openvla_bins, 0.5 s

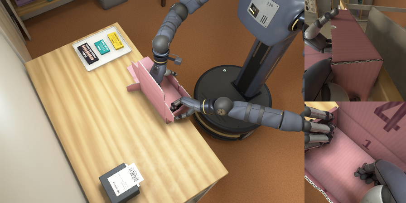R 70 -83 1261, 45 30 84, -60 80 3, 90, tips 18 -7 124, 21 97 126, 4 98 124, -12 95 121, -27 93 108. L 106 61 1195, -64 63 43, 54 77 -34, 5, tips 8 -36 123, 21 -56 125, 4 -57 124, -12 -59 121, -30 -58 110. Base. Camera 1891, -1 -47 -88

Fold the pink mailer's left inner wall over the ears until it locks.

128 128 128 128 128 128 232 127 126 128 128 129 128 128 128 129 128 128 128 128 128 128 128 130 132 128 128 128 1 128 132 129 128 126 128 128 128 128 128 128 128 127 127 128 128 128 128
